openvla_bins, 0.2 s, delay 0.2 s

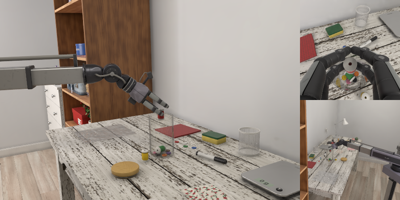R 50 35 1177, 79 56 25, 17 19 -97, 0, tips 18 -4 146, 18 9 146, -18 15 146, -18 -14 147. Camera 458, -4 -98 -20

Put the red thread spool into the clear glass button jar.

128 128 129 128 128 128 30 128 114 129 128 139 129 128 136 129 128 119 129
